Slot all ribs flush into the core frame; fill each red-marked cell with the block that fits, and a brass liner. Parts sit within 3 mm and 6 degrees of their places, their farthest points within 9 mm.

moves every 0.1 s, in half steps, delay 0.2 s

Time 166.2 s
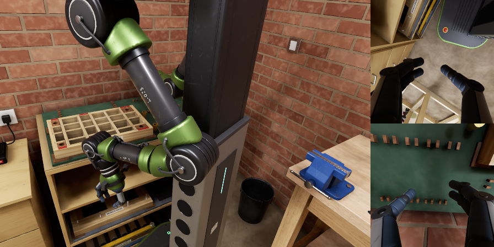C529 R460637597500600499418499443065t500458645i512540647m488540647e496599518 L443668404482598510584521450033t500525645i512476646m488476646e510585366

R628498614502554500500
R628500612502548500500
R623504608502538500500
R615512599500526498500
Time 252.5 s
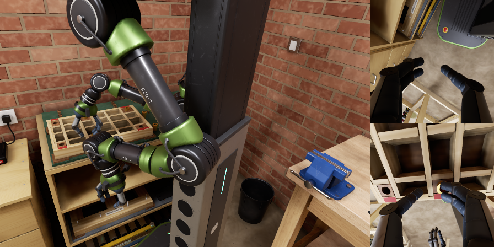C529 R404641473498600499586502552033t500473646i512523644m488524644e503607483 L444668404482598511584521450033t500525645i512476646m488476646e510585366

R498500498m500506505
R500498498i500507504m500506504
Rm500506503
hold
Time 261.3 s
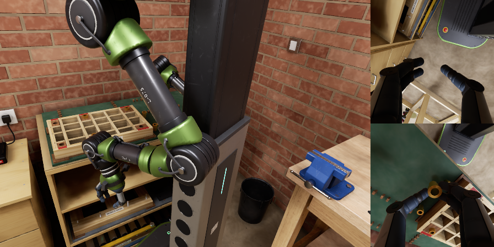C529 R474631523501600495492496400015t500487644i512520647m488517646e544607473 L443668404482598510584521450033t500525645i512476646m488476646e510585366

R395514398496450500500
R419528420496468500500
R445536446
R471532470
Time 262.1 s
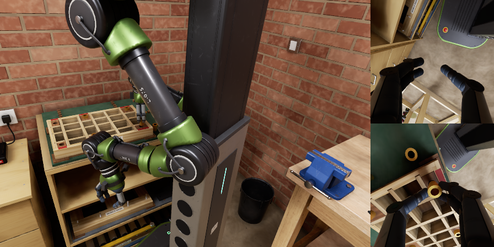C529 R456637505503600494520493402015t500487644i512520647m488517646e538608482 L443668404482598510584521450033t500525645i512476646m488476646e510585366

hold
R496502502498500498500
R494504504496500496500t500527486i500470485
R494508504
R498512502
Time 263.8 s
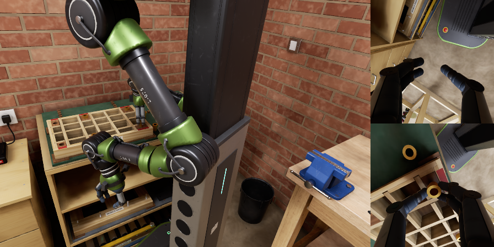C529 R455641506504600492520491402014t500485644i512519646m488515645e538609482 L443668404482598510584521450033t500525645i512476646m488476646e510585366

hold
R502496500t500526486i500474488m500480491
R502494500t500512495i500488496m500491497
R502484500t500499500i500500501m500501500
R500474502t500498500i500502500m500502500
R500470506502500500500t500498500i500503500m500503500
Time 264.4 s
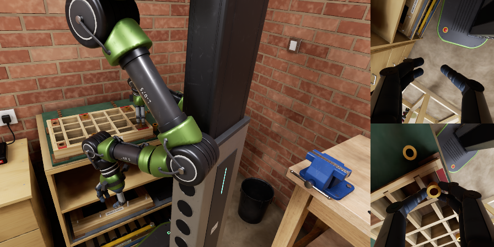C529 R455640505504600492520491402017t500484645i512520646m488516646e538609482 L443668404482598510584521450033t500525645i512476646m488476646e510585366

R499474510506500501500t500497500i500503500m500503500
R498484520512500505500t500491500i500506500m500507500
R498492526519500506500i500504500m500507500
R498500526519500506500i500502500
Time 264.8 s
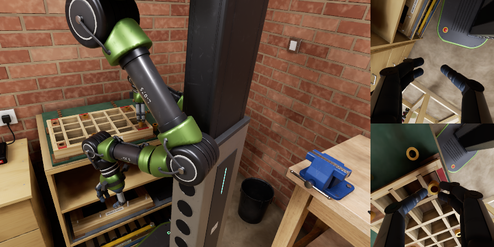C529 R455636507503600494520493402023t500481645i512523646m488519646e537609482 L443668404482598510584521450033t500525645i512476646m488476646e510585366

R500506518512500505500m500503500
R501514510m500502501
R502520504504500502500
R502524500
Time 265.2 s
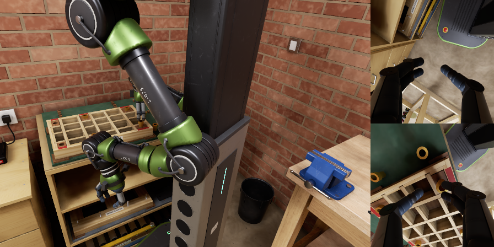C529 R455637511500600502520502402035t500474645i512526646m488525646e539608482 L443668404482598510584521450033t500525645i512476646m488476646e510585366

R502532500i500501501
R502538500m500504502
R502544500i500505503m500506503
R502552502i500507504m500508504
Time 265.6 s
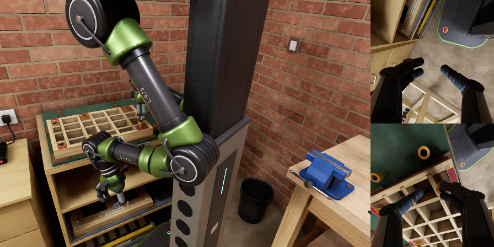C529 R455638511499600503520503402031t500474645i512522644m488521644e540608482 L443668404482598511584521450033t500525645i512476646m488476646e510585366

R502558506i500508505m500510505
Ri500511506m500512506
R503548508i500513506m500514506
Ri500511505m500512505
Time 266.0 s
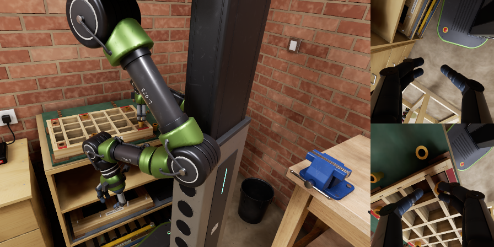C529 R455641510498600502520502402032t500474645i512522644m488522644e541608481 L443668404482598511584521450033t500525645i512476646m488476646e509585366

R504530502i500511505
R502516502m500512505
R500500500i500511505m500512505
R500498500i500512505
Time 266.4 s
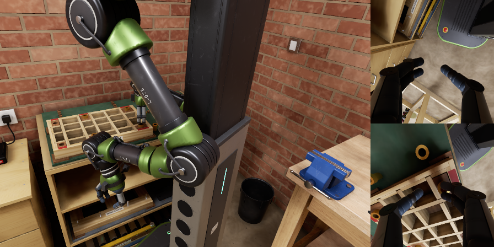C529 R455641511498600502520502402033t500474645i512524645m488524645e541608481 L443668404482598511584521450033t500525645i512476646m488476646e510585366

Rm500512504
hold
Rm500507502
Ri500505501m500505501
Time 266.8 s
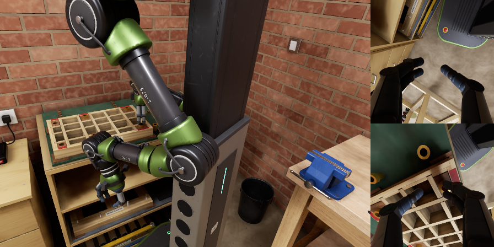C529 R454640511499600503520503402040t500474645i512530649m488530649e540608482 L443668404482598510584521450033t500525645i512476646m488476646e510585366

Ri500503500m500504500
R502506498t500497500i500503499m500505499
R508494501500498500500t500492500i500509498m500510498
R519480506500496500500m500510498
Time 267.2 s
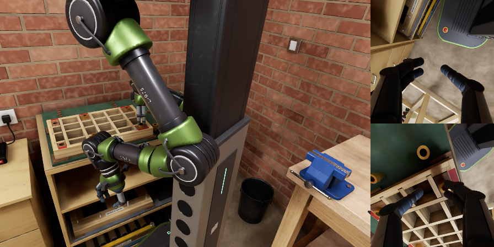C529 R454640511499600503520503402041t500473645i512532649m488531649e540608482 L443668404482598510584521450033t500525645i512476646m488476646e510585366

R546474520498488498500i500504498m500504498
R573480532498480498500i500497499m500497499
R586504539496476498500i500495499m500494499
R581530537496474498500i500496500m500495500
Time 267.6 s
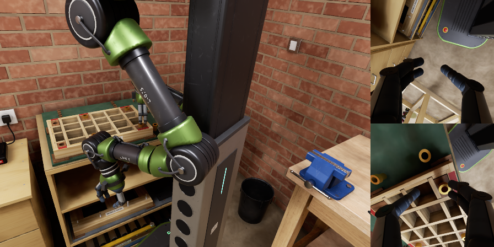C529 R460637513500600502525502403055t500466645i512538647m488538647e545607479 L443668404482598510584521450033t500525645i512476646m488476646e510585366

R556546525i500497500
R531552513498488500500
R512540505
hold
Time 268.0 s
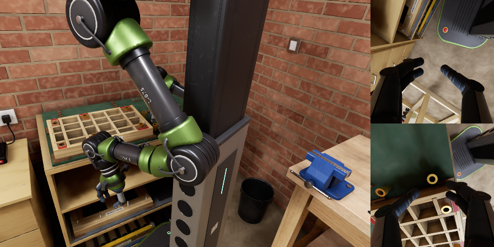C529 R470641518500600500535500406051t500466645i512534647m488533647e556603471 L443668404482598510584521450033t500525645i512476646m488476646e510585366

hold
hold
hold
R498510500t500503501i500496500m500497500
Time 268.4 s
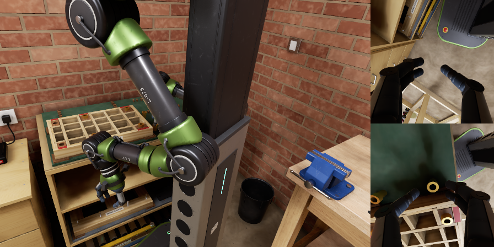C529 R471645518500600500537500407050t500466645i512533647m488533647e557603470 L443668404482598510584521450033t500525645i512476646m488476646e510585366

R498520500t500504501i500495500m500495500
R498528500t500504500i500495500m500495500
R498530500t500505500i500495500m500495500
R498526500t500505500i500495500m500495500
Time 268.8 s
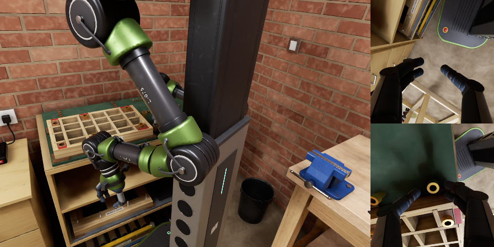C529 R471648518500600500537500407043t500469646i512529647m488529647e557603470 L443668404482598510584521450033t500525645i512476646m488476646e510585366

R500522500t500505500i500495500m500495500
R500514500t500505500i500495500m500495500
Rt500505500i500495500m500495500
Rt500505500i500495500m500495500
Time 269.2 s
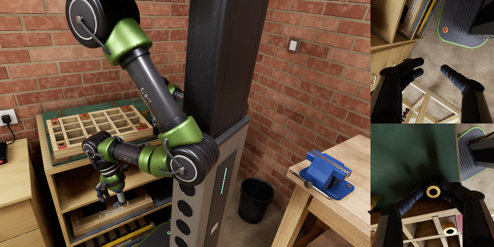C529 R471652518500600500537500407030t500476646i512523647m488523647e557603470 L443668404482598510584521450033t500525645i512476646m488476646e510585366

Rt500505500i500495500m500495500
Rt500505500i500495500m500495500
Rt500505500i500495500m500495500
Rt500500499i500494500m500499500
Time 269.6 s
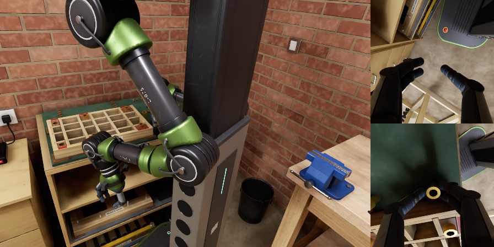C529 R471652518500600500537500407021t500480646i512518647m488519647e557602470 L443668404482598510584521450033t500525645i512476646m488476646e510585366

Rt500507497i500495498m500495498
Rt500520491i500486494m500485494
R500498500t500531484i500478489m500476489
R500486500t500532482i500476488m500473487
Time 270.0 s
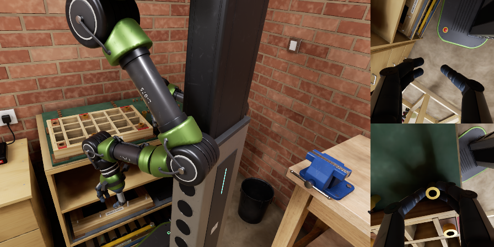C529 R471652518500600500537500407016t500483644i512515646m488518647e557602470 L443668404482598510584521450033t500525645i512476646m488476646e510585366

R498468498
R492436495t500529484i500476488m500472487
R479410488
R449402468500500498500
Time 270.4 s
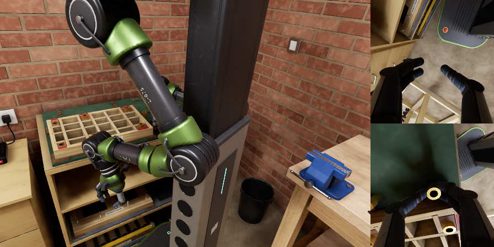C529 R471648518500600500537500407015t500484644i512515646m488518647e557603471 L443668404482598510584521450033t500525645i512476646m488476646e510585366

R417412447498500498500
R386438427
R370464415496500496500
R362484409
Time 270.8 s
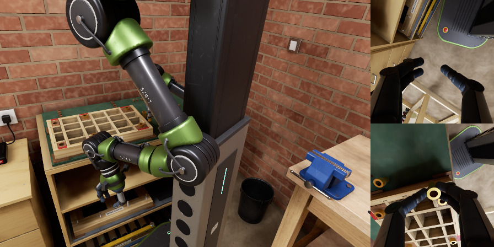C529 R458633510501600500537499407015t500484644i512515646m488518647e546607479 L443668404482598510584521450033t500525645i512476646m488476646e510585366

R360494407496500496500
R360498407496500498500
R362498407496500498500
R362498407496500498500
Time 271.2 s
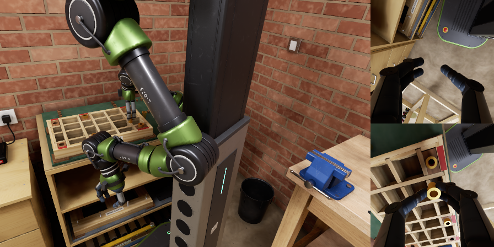C529 R438632497503600498537497407015t500484644i512515646m488518647e522610484 L443668404482598510584521450033t500525645i512476646m488476646e510585366

R362498409496500498500
R362498409
R362498409496500500500
R362498409494500500500
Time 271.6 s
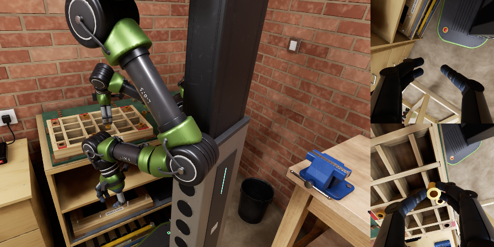C529 R412632480504600496537495407015t500484644i512515646m488518647e499606480 L443668404482598510584521450033t500525645i512476646m488476646e510585366

R362498409
R368504413496500500500
R379510420t500528485m500471486
R409524439498500500500
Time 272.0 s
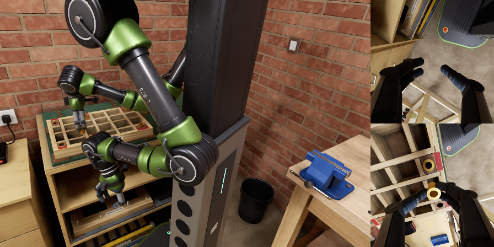C529 R390632466505600494536493407015t500484644i512515646m488518647e478597473 L443668404482598510584521450033t500525645i512476646m488476646e510585366

R440534459
R470530480
hold
hold
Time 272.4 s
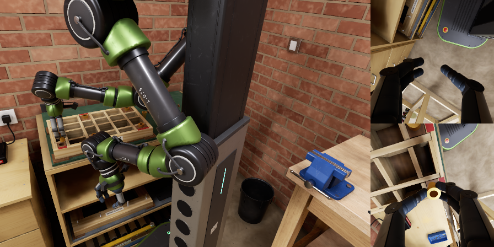C529 R380637459506600494536492407015t500484644i512514646m488518647e467589468 L443668404482598510584521450033t500525645i512476646m488476646e510585366

hold
hold
hold
hold
